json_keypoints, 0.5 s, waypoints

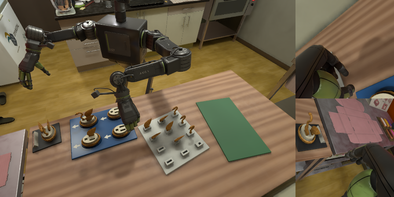R 493 -268 197, 1 0 -100, 100 -8 1, 96, tips 15 -12 123, 21 106 124, 4 106 125, -13 107 122, -28 104 102. L 573 250 125, 1 1 -100, -73 -68 -2, 9, tips 15 -30 124, 15 -64 126, 7 -44 74, -10 -40 66, -21 -39 60. Base. Camera 912 444 728, -65 -19 -73, -30 95 2
{"right": {"points": [491.2, -268.4, 317.2, 435.0, -263.4, 196.5, 550.5, -273.2, 197.9], "thumb": [14.9, -12.0, 123.1], "index": [21.1, 105.6, 124.2], "middle": [3.9, 106.3, 125.3], "ring": [-12.5, 106.7, 121.6], "little": [-28.2, 104.4, 102.2]}, "left": {"points": [571.4, 248.9, 245.0, 562.5, 239.8, 124.8, 583.7, 259.5, 125.3], "thumb": [15.1, -29.9, 124.3], "index": [15.2, -63.8, 125.5], "middle": [6.5, -43.7, 74.0], "ring": [-9.6, -40.1, 66.0], "little": [-21.0, -39.2, 59.7]}, "base": [0.0, 0.0, 0.000]}

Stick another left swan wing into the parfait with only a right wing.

{"right": {"points": [491.3, -267.4, 317.3, 435.1, -262.5, 196.6, 550.6, -272.3, 198.1]}, "left": {"points": [527.5, 456.0, 230.6, 510.3, 437.1, 112.5, 530.0, 457.5, 109.8], "thumb": [15.1, -29.7, 124.3], "index": [15.0, -63.9, 125.6], "middle": [6.5, -43.9, 74.0], "ring": [-9.6, -40.0, 66.0], "little": [-20.7, -39.3, 59.7]}, "base": [0.0, -0.1, 0.000]}
